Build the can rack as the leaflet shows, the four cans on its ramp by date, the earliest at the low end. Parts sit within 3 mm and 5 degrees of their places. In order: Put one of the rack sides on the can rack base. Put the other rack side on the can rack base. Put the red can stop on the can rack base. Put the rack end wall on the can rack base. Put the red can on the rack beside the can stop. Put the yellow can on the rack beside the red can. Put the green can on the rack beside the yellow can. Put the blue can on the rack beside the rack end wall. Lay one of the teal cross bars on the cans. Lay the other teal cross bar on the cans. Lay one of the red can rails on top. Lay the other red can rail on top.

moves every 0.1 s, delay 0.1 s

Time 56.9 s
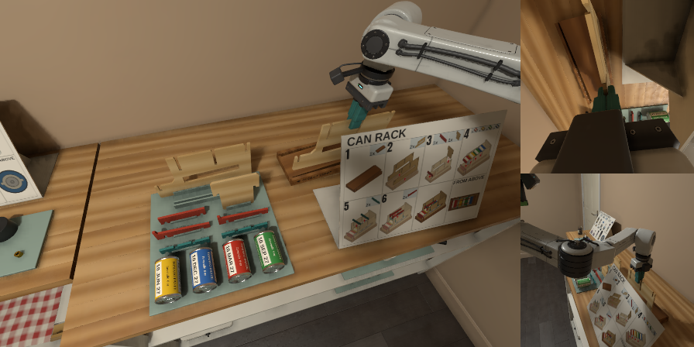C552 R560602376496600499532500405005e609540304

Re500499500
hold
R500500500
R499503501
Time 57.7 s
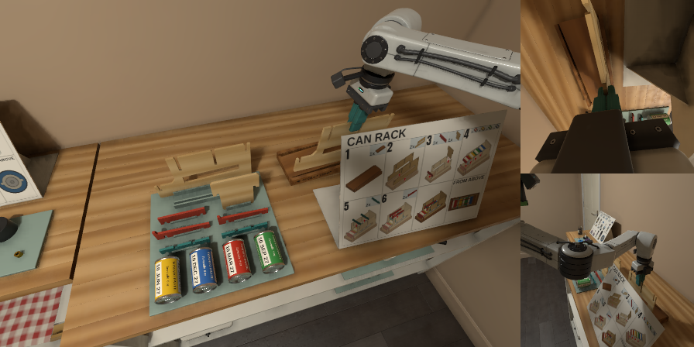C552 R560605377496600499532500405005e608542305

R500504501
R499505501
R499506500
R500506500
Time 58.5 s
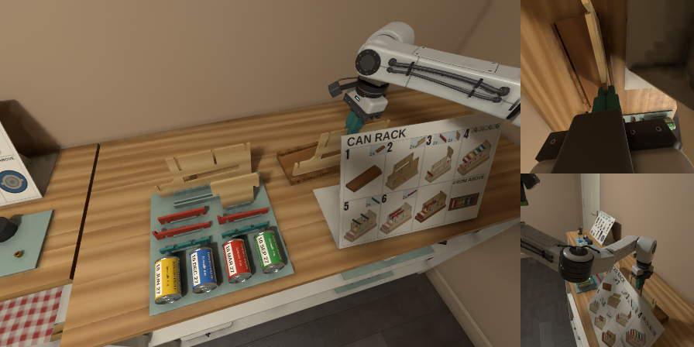C552 R560611377496600499532500405005e607545305

R502505501
R501504500e500498501
R500503500
R498503499501500498500
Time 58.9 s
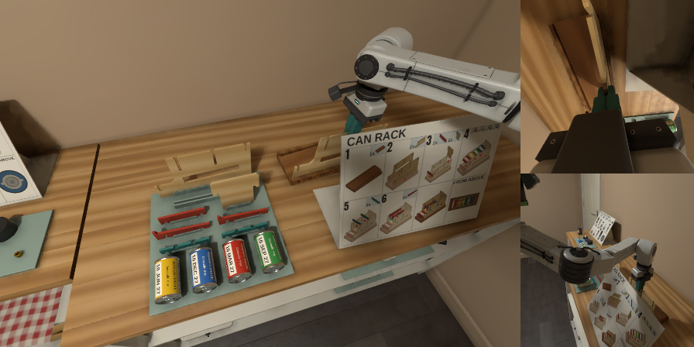C552 R561613377496600499532500405005e607545305

R497505499
R497505499501500498500
R497504499501500498500
hold
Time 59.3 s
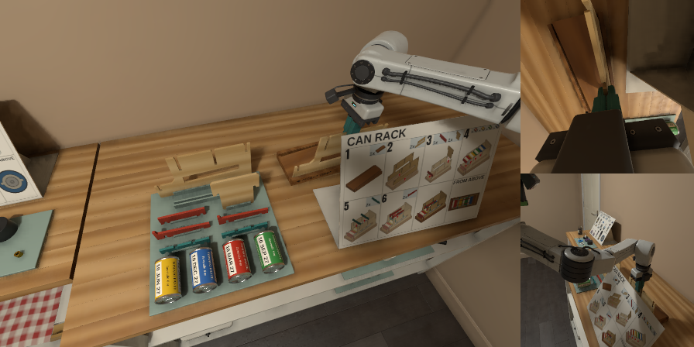C552 R560614377499600500532500405005e606545305

hold
hold
R500495499500500500500
R501485499500500501500
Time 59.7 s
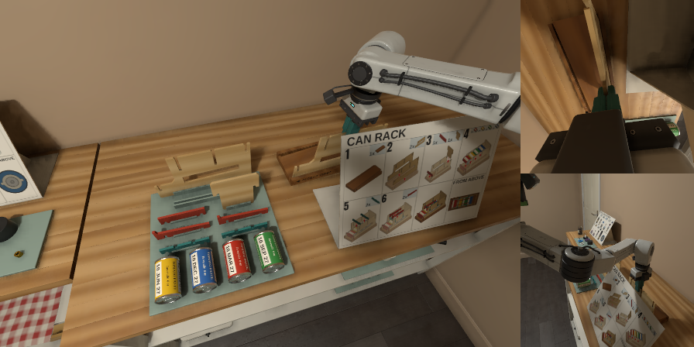C552 R559614377499600500532500405005e607545305

R502477500500500502500
R502477500499500502500
R501480499
R501483499499500501500
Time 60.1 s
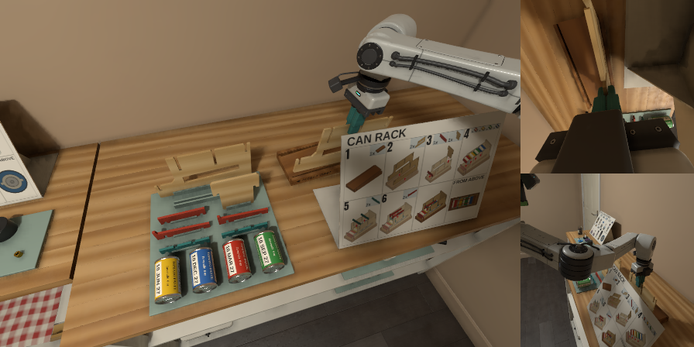C552 R560605376497600499532500405005e608541305

R501489500e502493499
Re500495501
hold
hold
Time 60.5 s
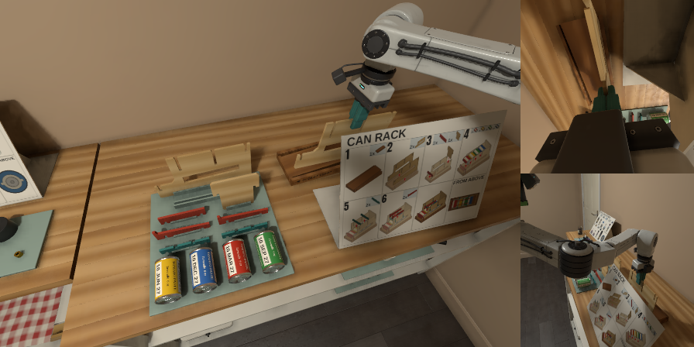C552 R560602377496600498532500405005e608539305

R498504498501500498500
R497508498502500497500
R497509499
R499507500
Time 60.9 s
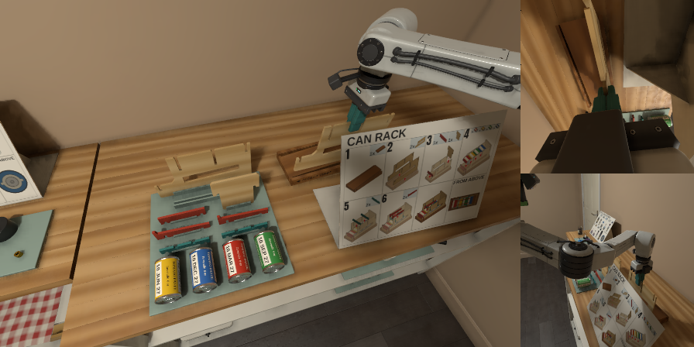C552 R559605376499600500532500405005e608541305

R500505501
R500504501
R500505500
R500506500
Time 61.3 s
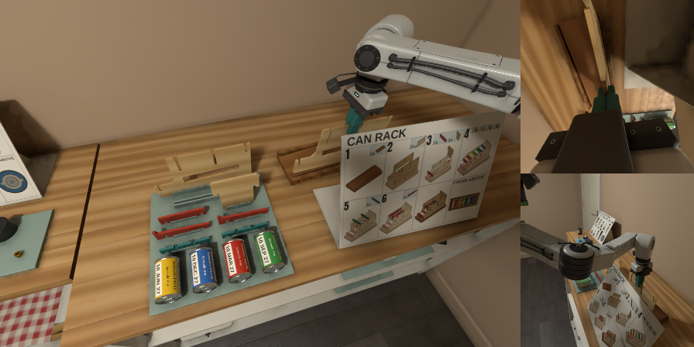C552 R559608376499600500532500405005e608542305

R500507500
R500507500
R500507500
R501507500
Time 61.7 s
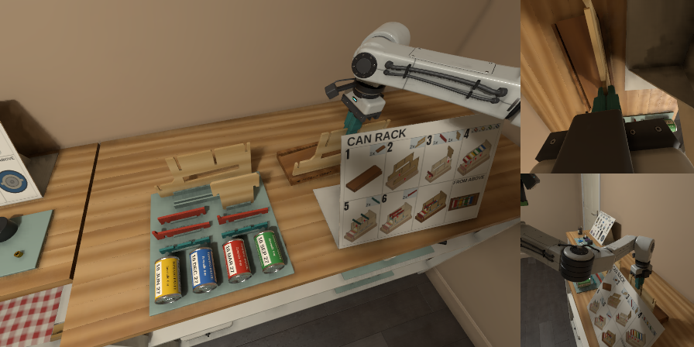C552 R559611376499600500532500405005e607544305

R502506500e500500500
R502504501
R502502501
R500503500500500499500
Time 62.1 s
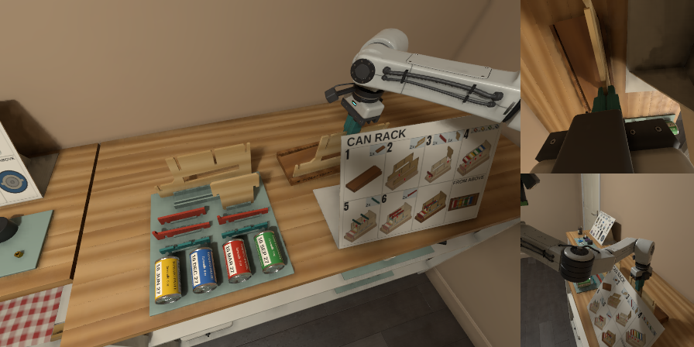C552 R560613377499600500532500405005e607545305

R498504499501500498500
R497505499501500497500
R497504499501500498500
R498503499501500498500
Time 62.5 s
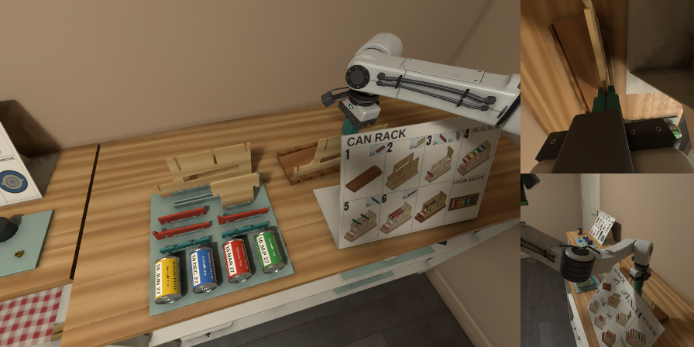C552 R559615376502600501532500405005e606546306

R499503499
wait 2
R500500499
R500500499500500500516
hold
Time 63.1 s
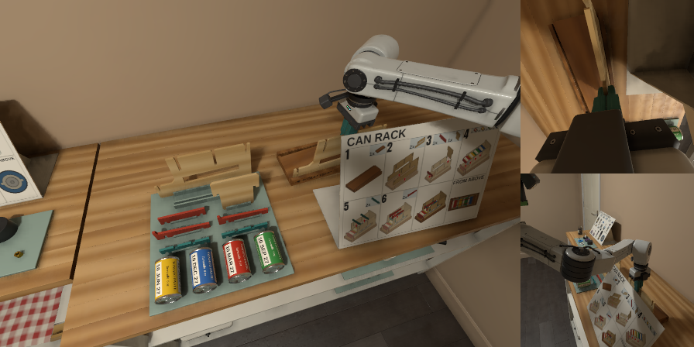C552 R558616376503600501532500405005e606546306

hold
hold
hold
hold
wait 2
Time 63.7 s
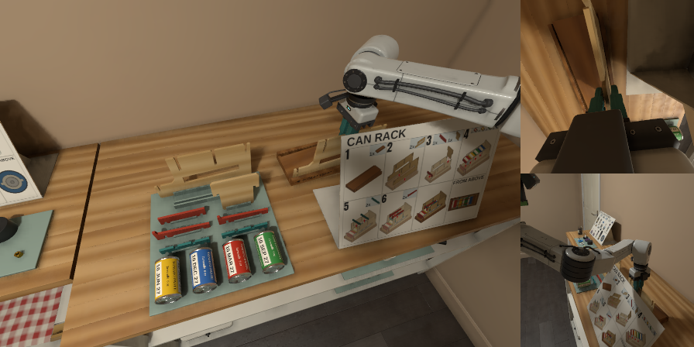C552 R558616376503600501532500405021e606546306

hold
hold
R498489500
R494478499
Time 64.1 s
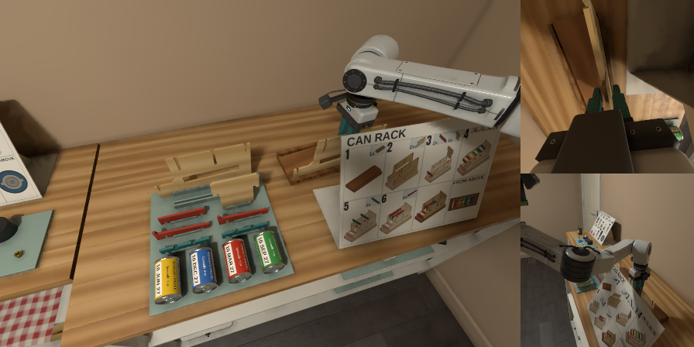C552 R558615376503600501532500405021e606545306

R482468497e497482506
R469465494e491480510
R456470492499501501500e483485513
R448479490e477490515
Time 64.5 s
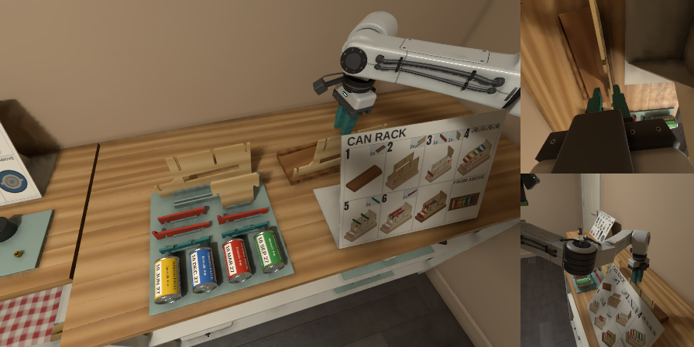C552 R548602374503600501532500405021e602538310

R444487490e472495516
R444492489500501500500e469497516
R443496489e466500515
R443499489500501501500e464503514
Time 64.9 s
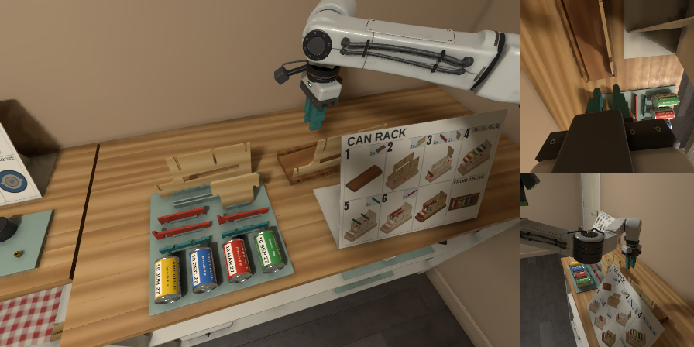C552 R524597370502600501531500405021e588536317

R442502490e461502513
R443502490500501501500e460502511
R443503489e456503510
R443504489500501501500e454503508
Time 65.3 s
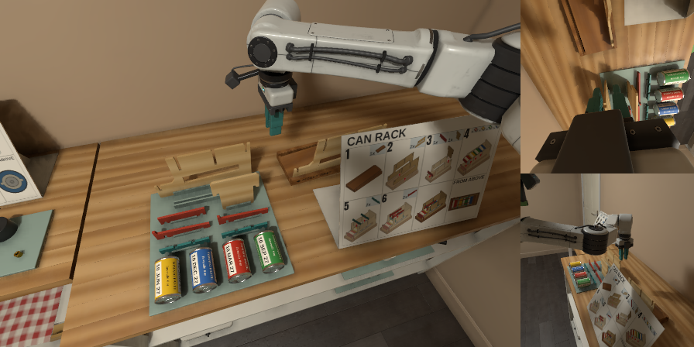C552 R499597365501600500529500404021e570537322

R443505489500501501500e454503505
R444505489500501501500e452502503
R445507490500501501500e451503500
R449509491e453505497
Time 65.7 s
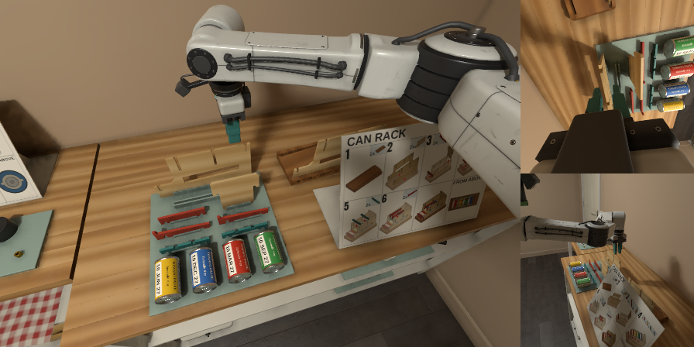C552 R475600361501600500528500404021e549538323

R463511493e465506496
R478511495501501500500
R490506498
hold
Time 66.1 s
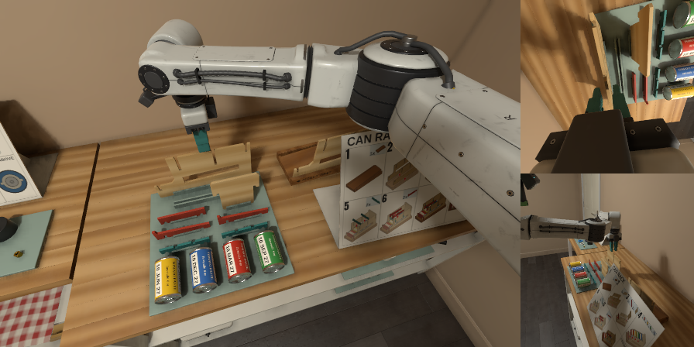C552 R460604358501600500527500404021e538541321

hold
hold
R500507500
R500514500500499501500
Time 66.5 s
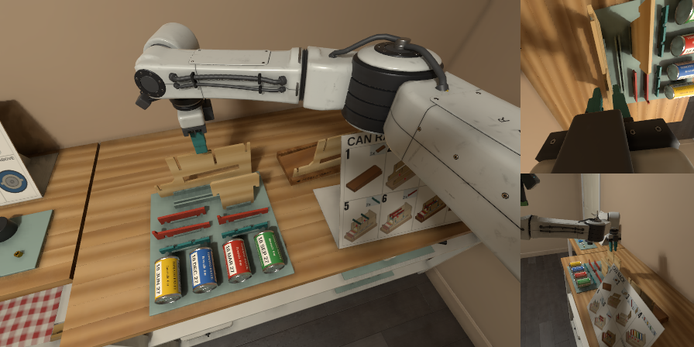C552 R460605358500600501527501404021e538541321

R500518499
R501517500
R500514500
R500510500
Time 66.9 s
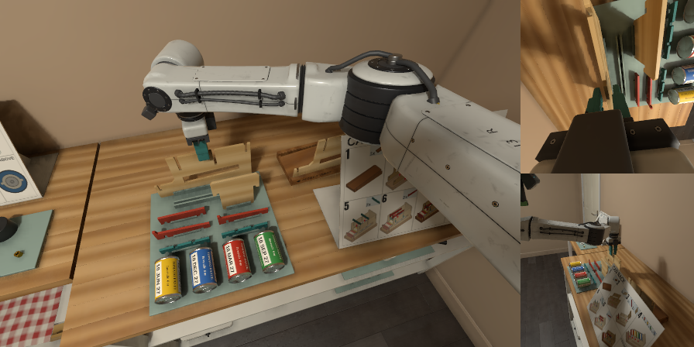C552 R460613358500600500527500404021e538546320

R500505500
hold
hold
R500499500500500500478
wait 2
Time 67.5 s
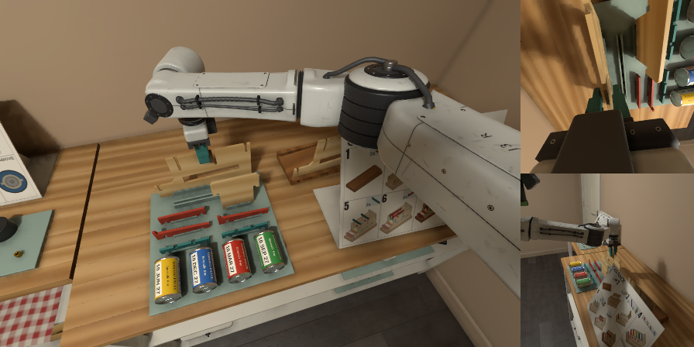C552 R460614358500600500527500404021e537546320

hold
hold
hold
hold
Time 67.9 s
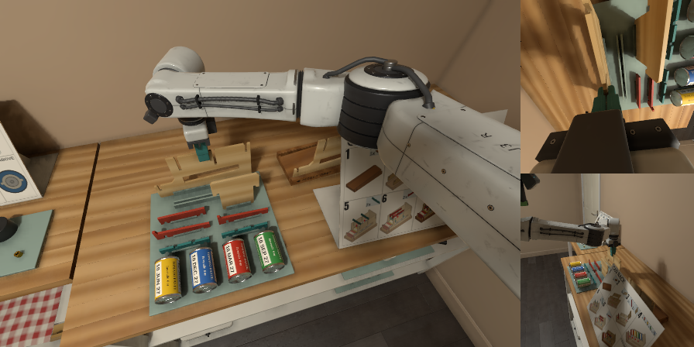C552 R460614358500600500527500404005e537546320

hold
R501489499e501490503
R502478500e503486504
R511472505e510486505
R522474510e520488505
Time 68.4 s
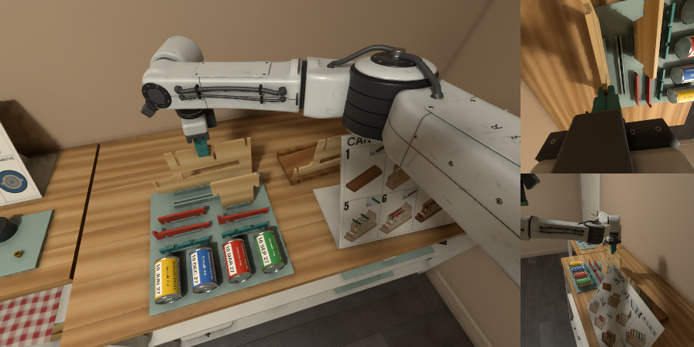C552 R462607359500600501527501404005e540542322

R537479517e531489505
R548485522499499501500e538493504
R554489525e542496501
R555492524e540497499
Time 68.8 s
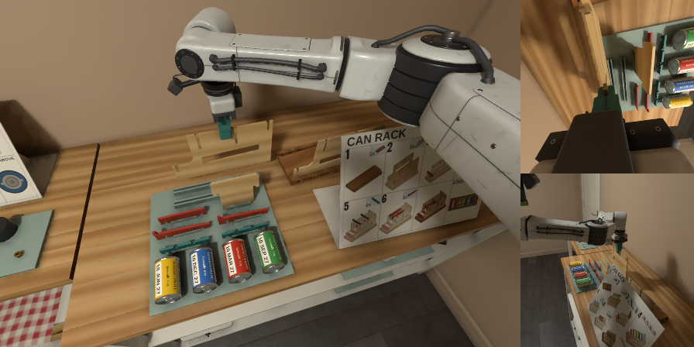C552 R481600368499600500528500404005e555539323

R555495524500499500500e537496498
R555497525e533497497
R555497525500499501500e531499496
R555498525e529497495
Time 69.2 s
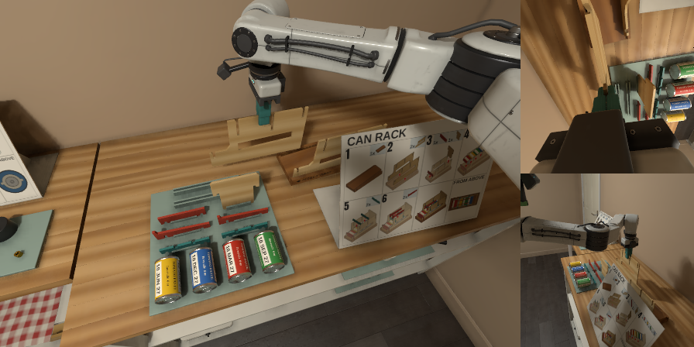C552 R505598378498600500530500405005e571538322

R555499525e524498495
R555499525500499500500e520499495
R555500525e516499496
R555501525500499500500e513498496
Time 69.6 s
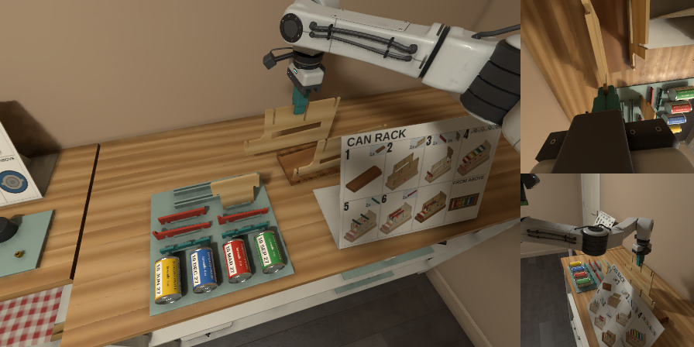C552 R529599390497600499531500405005e580537319

R553503524e508497498
R550505522500499500500
R538507517
R523509510500500500500
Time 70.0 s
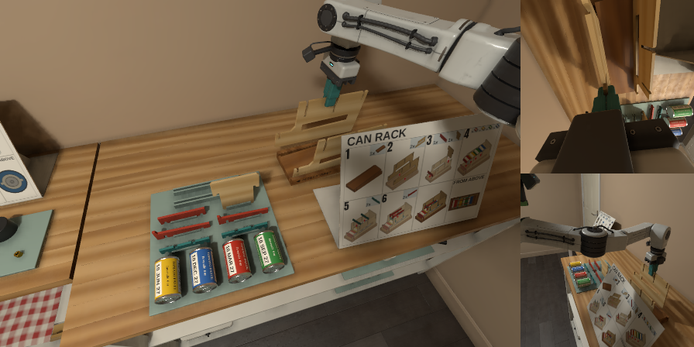C552 R550601399496600499532500405005e581537319

R510506504
hold
R500499500
hold
R499500500
R499502500500500501500
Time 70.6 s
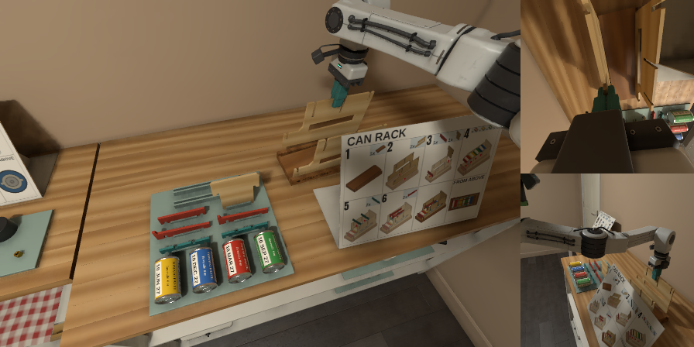C552 R552602400497600499532500405005e581538319

R498505500
R499507500
R500507500500499500500
R501505499
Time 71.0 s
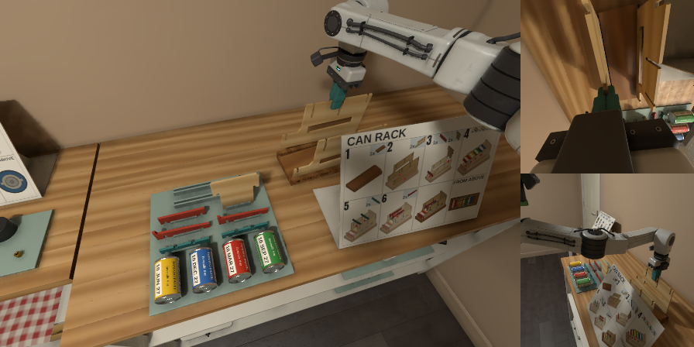C552 R552605400496600499532500405005e580540319

R501504499
R500504499
R500506499
R500507499
